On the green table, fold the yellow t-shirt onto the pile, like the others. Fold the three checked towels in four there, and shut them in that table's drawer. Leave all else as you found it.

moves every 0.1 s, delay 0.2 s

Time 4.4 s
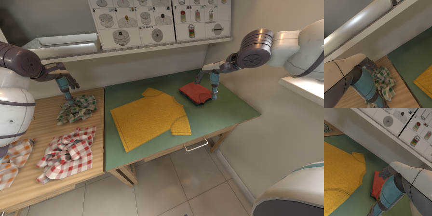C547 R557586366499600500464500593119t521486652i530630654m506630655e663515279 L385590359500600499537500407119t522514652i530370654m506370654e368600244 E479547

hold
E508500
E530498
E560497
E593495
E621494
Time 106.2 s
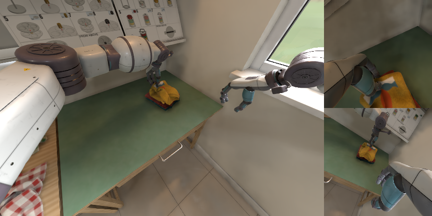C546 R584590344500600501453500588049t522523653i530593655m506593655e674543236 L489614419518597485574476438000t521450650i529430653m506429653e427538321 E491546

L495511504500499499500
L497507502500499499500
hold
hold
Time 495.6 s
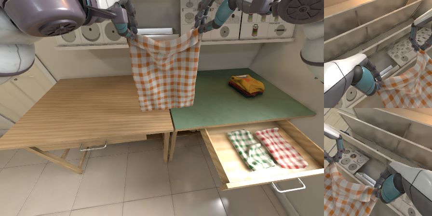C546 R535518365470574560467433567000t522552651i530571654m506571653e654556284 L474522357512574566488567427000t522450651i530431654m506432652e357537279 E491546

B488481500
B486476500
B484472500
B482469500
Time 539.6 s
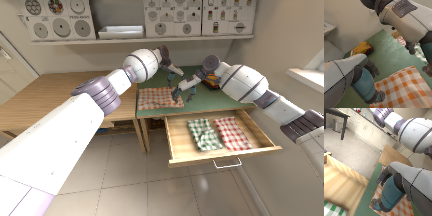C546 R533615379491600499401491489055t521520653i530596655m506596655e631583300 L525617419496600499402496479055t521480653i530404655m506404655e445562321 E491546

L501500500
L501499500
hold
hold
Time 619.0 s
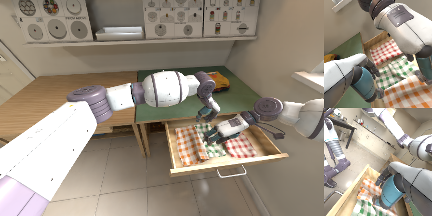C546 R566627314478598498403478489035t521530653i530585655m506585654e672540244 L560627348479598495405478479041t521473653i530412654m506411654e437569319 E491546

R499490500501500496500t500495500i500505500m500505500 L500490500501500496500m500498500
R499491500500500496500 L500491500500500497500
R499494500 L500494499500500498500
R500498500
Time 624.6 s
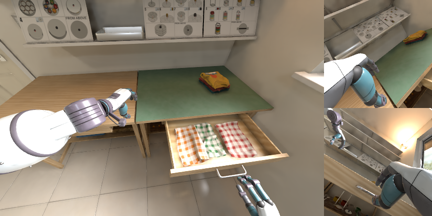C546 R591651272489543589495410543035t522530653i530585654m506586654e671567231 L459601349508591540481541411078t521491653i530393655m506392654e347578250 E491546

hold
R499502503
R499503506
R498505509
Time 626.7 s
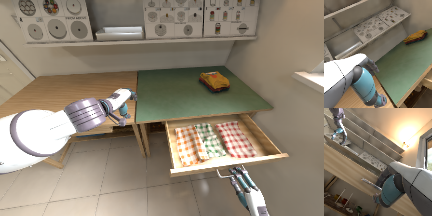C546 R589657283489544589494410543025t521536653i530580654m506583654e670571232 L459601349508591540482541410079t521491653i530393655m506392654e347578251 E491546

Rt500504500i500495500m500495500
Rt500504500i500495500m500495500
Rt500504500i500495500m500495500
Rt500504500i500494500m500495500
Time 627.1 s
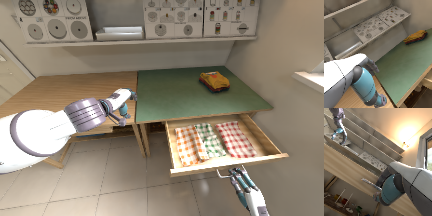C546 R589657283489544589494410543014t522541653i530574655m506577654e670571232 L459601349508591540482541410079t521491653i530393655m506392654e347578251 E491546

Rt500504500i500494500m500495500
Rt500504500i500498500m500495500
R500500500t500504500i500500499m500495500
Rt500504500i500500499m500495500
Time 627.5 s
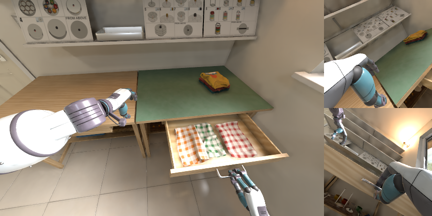C546 R589657283489544589494410543004t522546653i530569655m506570655e670571232 L459601349508591540482541410079t521491653i530393655m506392654e347578251 E491546

Rt500501500i500496499m500499500
Rt501509497i500490497m500498498
Rt502517493i499484495m500495496
Rt502521491i499483493m500493496
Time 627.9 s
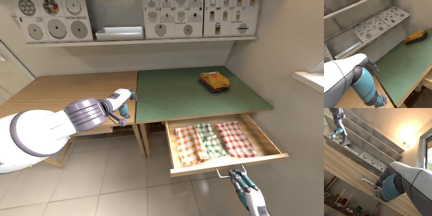C546 R589657283489544589494410544000t522549653i530569655m506566655e670571232 L459601349508591540482541410079t521491653i530393655m506392654e347578250 E491546

R500500503
R499499508i500483493
R498499512
R498499514501500500500t503519492
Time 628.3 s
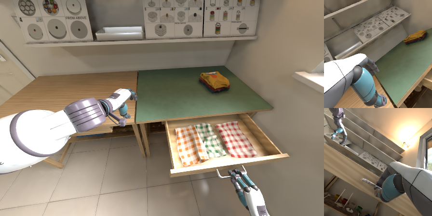C546 R589657284489544589494410544000t522552652i529565654m506563653e670571232 L459601349508591540482541410079t521491653i530393655m506392654e347578250 E491546

R498499515i499486494
R497499517501500501500
R497499519
R497499521
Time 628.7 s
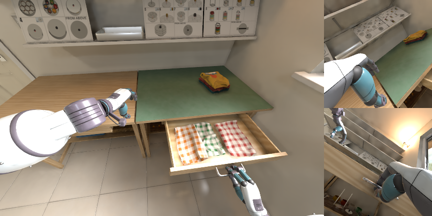C546 R589657289489543590494410543000t521552652i531563654m506561652e669572234 L459601349508591540482541410079t521491653i530393655m506392654e347578251 E491546

R497499523501500500500i497487494e498502508
R496499525
R496500527501500500500
R496500528
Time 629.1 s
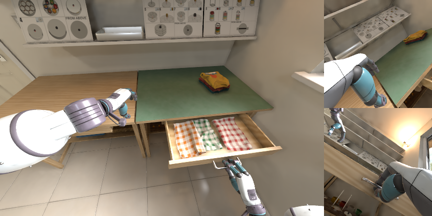C546 R588657298489541590495409541000t521552652i531563654m506561652e668573236 L459601349508591540482541410079t521491653i530393655m506392654e347578251 E491546

R496500530501500500500
R496500531501500500500
R496500532501500500500
R496500532501500500500
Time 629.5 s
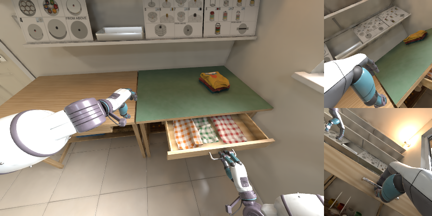C546 R586657310489539591495408539000t520552652i529564654m506561652e667576238 L459601349508591540482541410079t521491653i530393655m506392654e347578251 E491546

R496501532501500500500
R496501531501500500500
R496501530501500501500e495508510
R496501529501500501500
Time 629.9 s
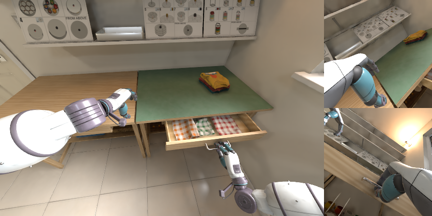C546 R584657324488538592495407537000t520552652i529564654m506561652e666579241 L459601349508591540482541410079t521491653i530393655m506392654e347578251 E491546

R496501528501500500500
R496501526501500500500
R497501524
R497501522501501500500
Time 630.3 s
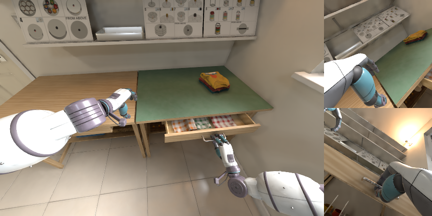C546 R583657336488536593496407535000t520552652i529564654m506561652e664583244 L459601349508591540482541410079t521491653i530393655m506392654e347578251 E491546

R497501520
R497501519501500500500
R498501517
R498500515
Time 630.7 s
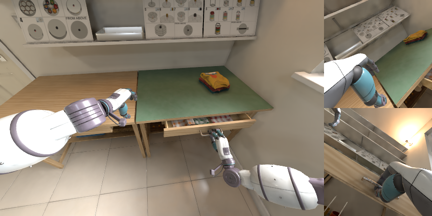C546 R581658346489534593496406534000t520552652i529564654m506561652e661586247 L459601349508591540482541410079t521491653i530393655m506392654e347578251 E491546

R498500514500500500500t503514495i501490496m500499500
R498501513t502506498i501495498m500502501e496503507
R499501509t501498500i501500500m500504502
R499500504t500497500i500501500
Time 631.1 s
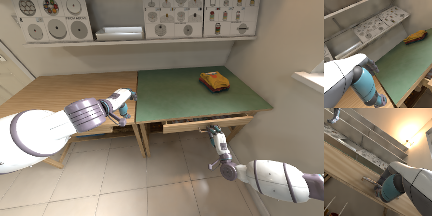C546 R581657352488533594496406533000t520552652i529564654m506561652e660589249 L459601349508591540482541410079t521491653i530393655m506392654e347578251 E491546

hold
hold
Rt501502499i501500500
R500500502t502511496i500494498m500497498
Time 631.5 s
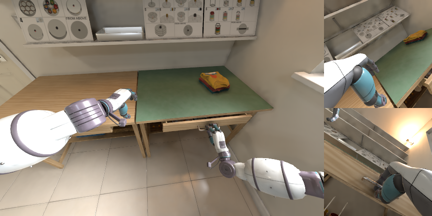C546 R580658355488533594496406533000t520548652i530564654m506565654e659589250 L459602349508591540482541410079t521491653i530393655m506392654e347578251 E491546

R499500504501500500500t503519493i499489495m500494497
R499501506t502515495i499491497m500496498
R499501507t502506498i500497499m501500500
R500501507t501498501i500502501m500503502
R499501506t501497501i500503501
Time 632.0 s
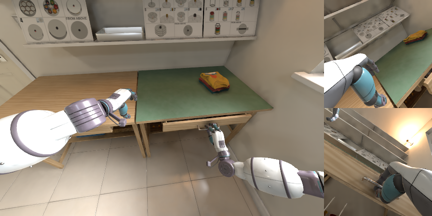C546 R580658356488532594496405532000t520552651i530563654m506563652e659590250 L459601349508591540482541410079t521491653i530393655m506392654e347578251 E491546

R499500506m500502501
R500500506t501499500
R500500506
R499500506
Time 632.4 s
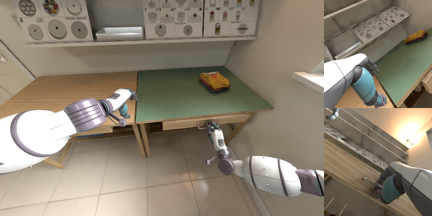C546 R580658358488532594496405532000t520549652i530563654m506565654e658591251 L459601349508591540482541410079t521491653i530393655m506392654e347578251 E491546

R499501506t502506498i500498499m500498499
R500501506t503515495i500493497m500495498
R500501506t502512496i500494498m500496498
R499501506t501503499i500499500m499500500
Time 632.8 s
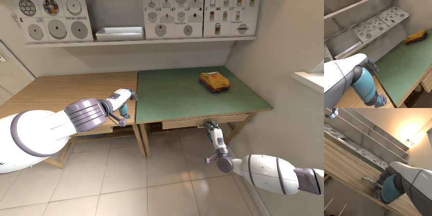C546 R579658360488532594496405532000t520550651i530563654m506565654e658591252 L459601349508591540482541410079t521491653i530393655m506392654e347578251 E491546

R499501506t501497501i500503501m500503501
R499501506
R499501507
R499500507
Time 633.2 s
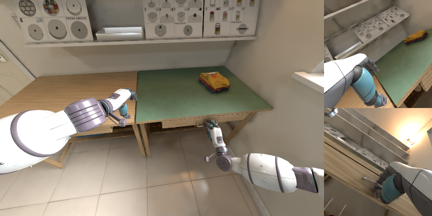C546 R579658363488532594496405532000t520550651i531563654m506565653e657592252 L459601349508591540482541410079t521491653i530393655m506392654e347578251 E491546

R499500506t501506498i500498499m500498499
R499500506t502514495i500492497m500495498
R499501506t503518493i499490496m500494497
R500501507t502509496i500495498m500498499
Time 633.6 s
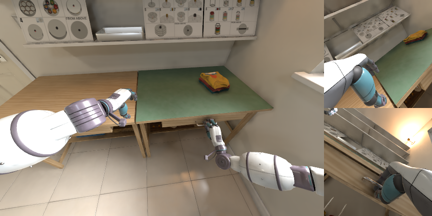C546 R579658365488532594496405532000t520550651i531563653m506565653e656593253 L459601349508591540482541410079t521491653i530393655m506392654e347578251 E491546

R500500500t501501500i500501501m500501501
Rt501496501i500505502m500503501
Rm500502501
hold
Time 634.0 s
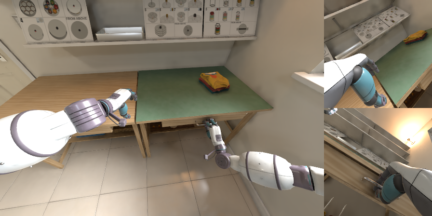C546 R579658365488532594496405532000t519551651i532563654m506564653e656593253 L459601349508591540482541410079t521491653i530393655m506392654e347578251 E491546

R501501502
hold
Rt501500500
R501501501t501499500i501504501m500501500
R501501500t501497501i501507502m500503501
R501501499500501499500t501493501i501511501m500507500
Rt500496501i500509501m500505500
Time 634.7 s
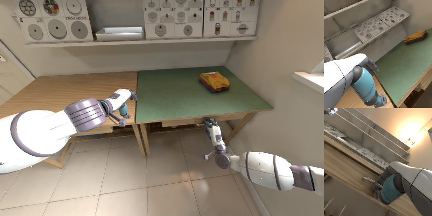C546 R579658365488532594496405532000t520548651i531564654m506566654e656593253 L459601349508591540482541410079t521491653i530393655m506392654e347578251 E491546

R501500499t500494501i500512501m500507500
R501500498t500498500i499509501m500503500
Rt501495501i499512501m500506501
R500500499t501498500i498508500m500502500
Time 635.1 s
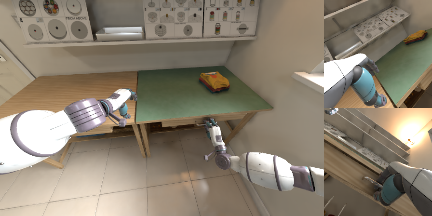C546 R579658364489532594496405532009t520542653i531571654m506572654e656593253 L459601349508591540482541410079t521491653i530393655m506392654e347578251 E491546

R500500498t501495500i498510500m500505500
Rt500499500i498506500m500502500
R500500498t500496500i499507500m500505500
R501500498
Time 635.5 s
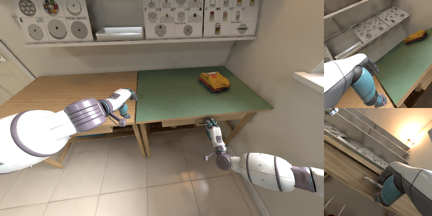C546 R579658364489532594496405532020t521539653i529581654m506577654e657593252 L459601349508591540482541410079t521491653i530393655m506392654e347578250 E491546

R501500498t500494500m500507500
R500500498t500493500i501501500m500506500
Ri501499500m500505500
hold
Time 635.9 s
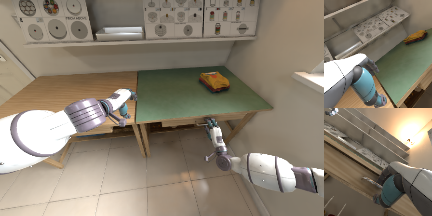C546 R580658363489532594496405532030t521534653i528588654m506582654e657592252 L459601349508591540482541410079t521491653i530393655m506392654e347578250 E491546

R500500500
hold
R500500499
R501499496
R501498492t501499500i501501500m500501500
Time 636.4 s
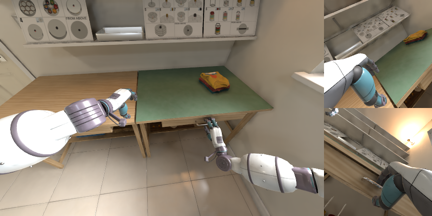C546 R579658362489532594496405532037t521529653i529587654m506587654e657592252 L459602349508591540482541410079t521491653i530393655m506392654e347578250 E491546

R501498489
R501498488499500501500t500498500i500502500m500502500
R501497488m500502500
R501497487t500498500i500502500m500502500
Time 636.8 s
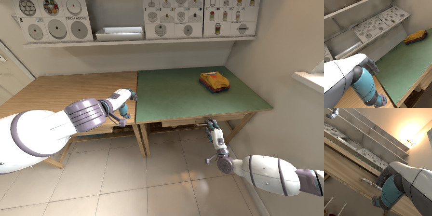C546 R580657359489533594496406532039t522528653i530588654m506588654e658591251 L459601349508591540482541410079t521491653i530393655m506392654e347578250 E491546

R502497486499500500500t500497500i500503500m500502500
R502496486
R502495485499500500500t500496500i500504500m500504500
R502494484498500500500t500498500i500501500m500502500
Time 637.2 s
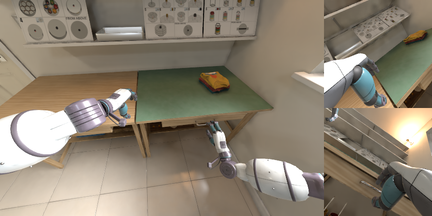C546 R581656353489534593496406534044t521526653i530590654m506590654e660588248 L459602349508591540482541410079t521491653i530393655m506392654e347578250 E491546

R502492484498500499500t500495500i500504500m500505500
R502491483498500499500t500498500i500501500m500501500
R502491483497500500500t500495500i500505500m500504500
R502490483497499500500t500499500i500501500m500501500
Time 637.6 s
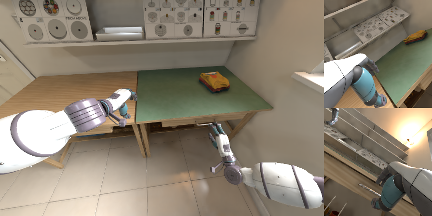C546 R581653346489537592496407537051t521522653i530594654m506594655e663583246 L459602349508591540482541410079t521491653i530393655m506392654e347578250 E491546

R502489484497499500500t500496501i500505501m500505500
R502490484497500500500t500499501i500501501m500501500
R502490484497500500500t500496500i500504500m500504500
R502490485498500499500t501499500i500500499m500501500
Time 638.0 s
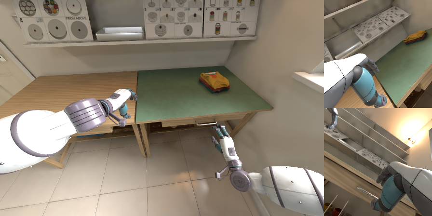C546 R582649338489541590496409541058t521519653i530598655m505597655e666576243 L459602349508591540482541410079t521491653i530393655m506392654e347578250 E491546

R502491486498500499500t501496500i500504500m500504500
R502491487498500500500t500499500i500501500m500501500
R501491488498500500500t500496500i500504500m500504500
R501491489498500500500t500499500i500501500m500501500
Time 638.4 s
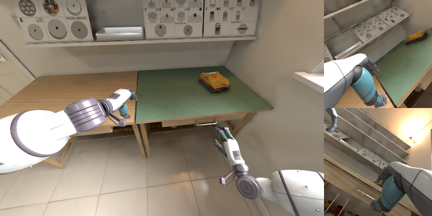C546 R583646332490545589495410544063t521516653i530599654m505600655e669569242 L459602349508591540482541410079t521491653i530393655m506392654e347578250 E491546

R501492490498500500500t500496500i500504500m500504500
R501493491498500500500t500499500i500501500m500501500
R501493491498500500500t500496500i500504500m500504500
R501493492498500499500t500493500i500506500m500506500
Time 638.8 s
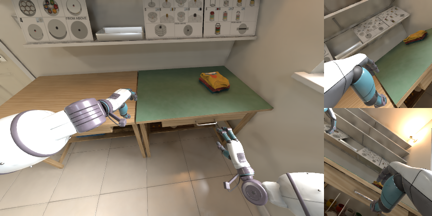C546 R584641327490548587495412547070t521513653i530603655m505603655e670563241 L459602349508591540482541410079t521491653i530393655m506392654e347578250 E491546

R501495495t500490500i500510500m500510500
Rt500489500i500511500m500511500
Rt500489500i500511500m500511500
Rt500488500i500511500m500511500
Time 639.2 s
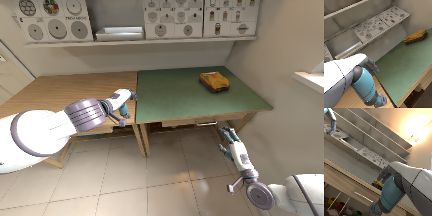C546 R584639324490550586494413550085t521505654i530611655m505611655e671558240 L459601349508591540482541410079t521491653i530393655m506392654e347578251 E491546

hold
hold
hold
hold
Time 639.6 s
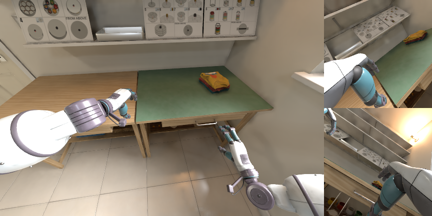C546 R584639324490550586494413549111t521492653i530624655m505623655e671558240 L459601349508591540482541410079t521491653i530393655m506392654e347578250 E491546

hold
hold
hold
hold
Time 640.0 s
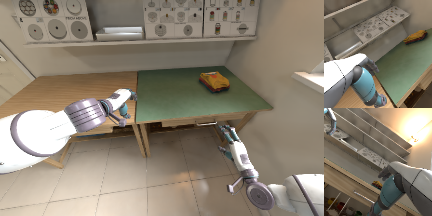C546 R584639324490550586494413549112t521492653i530624655m505624655e671558240 L459601349508591540482541410079t521491653i530393655m506392654e347578250 E491546

hold
hold
hold
hold
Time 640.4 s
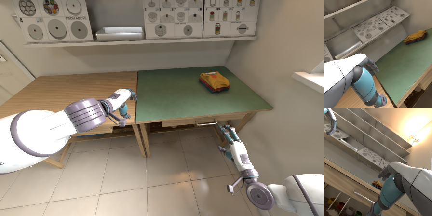C546 R584639324490550586494413549112t521492653i530624655m505624655e671558240 L459601349508591540482541410079t521491653i530393655m506392654e347578250 E491546

done
